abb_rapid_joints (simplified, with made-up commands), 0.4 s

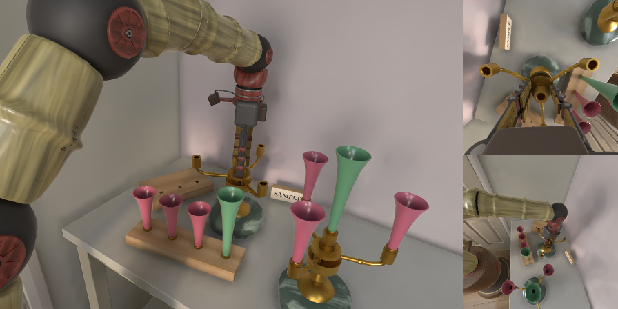R joints -2 16 19 71 1 75 65, 663 27 185, -1 1 -100, -89 -45 1, 43. Torso joints 33. Base. Camera 40 -288 579, 77 43 -47, 51 -86 7
MoveAbsJ [-2.0,15.9,18.9,71.0,0.9,74.7,65.0], v10, fine, tool0;
g_MoveTo 43.4;
Set_torso [32.8];
Set_base [0.0,0.0,0.0];

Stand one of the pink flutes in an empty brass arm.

MoveAbsJ [-2.1,15.8,19.0,71.2,0.9,74.6,65.2], v10, fine, tool0;
g_MoveTo 44.0;
